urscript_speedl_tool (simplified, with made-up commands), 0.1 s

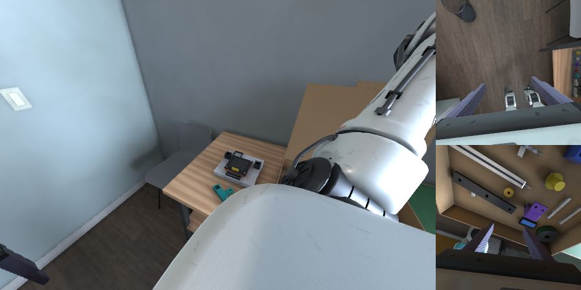R 421 478 250, -17 88 -45, 97 7 -23, 84. L -402 398 33, 0 100 0, 50 0 87, 128. Base. Head -60 34. Camera 590, 0 57 82, 100 0 0

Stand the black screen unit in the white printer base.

right: speedl(in_tool([-0.032, 0.201, 0.113, 0.20, -0.20, 0.55]), a=5)
right: rq_move(88)
left: speedl(in_tool([0.000, 0.000, 0.000, 0.00, 0.00, 0.00]), a=5)
left: rq_move(0)
set_base([0.000, 0.000, 0.00])
set_head([0.00, 0.00])
